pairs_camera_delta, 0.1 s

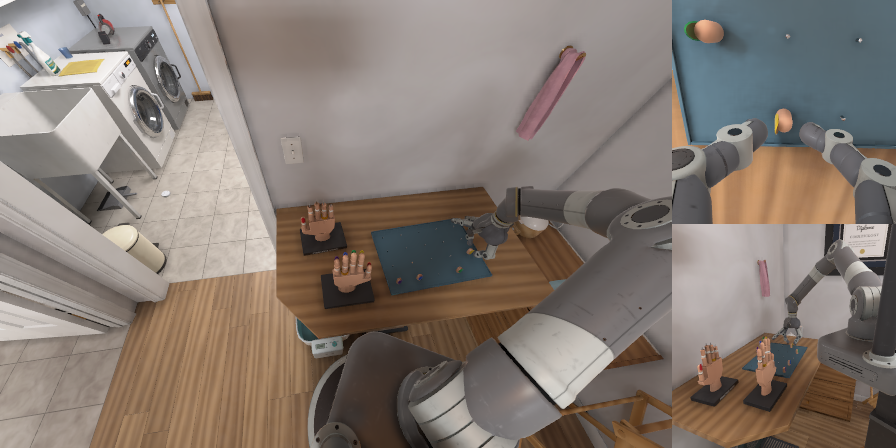R 535 89 952, -1 56 83, -19 -82 54, 28, tips 0 -27 176, 30 125 157, 0 24 178, -30 124 157. Base. Head 20 54. Camera 879, 0 -59 -81

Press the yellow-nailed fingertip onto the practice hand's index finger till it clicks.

position x=+0 y=+11 z=+15 rotation rx=+0.1 ry=+0.0 rz=+0.0 grip=-7 thumb thumb_x=+0 thumb_y=+2 thumb_z=-1 index index_x=+0 index_y=-2 index_z=+0 middle middle_x=+0 middle_y=-3 middle_z=-1 ring ring_x=+0 ring_y=-1 ring_z=+0 | base forward=+0 left=+0 turn_left=+0.0
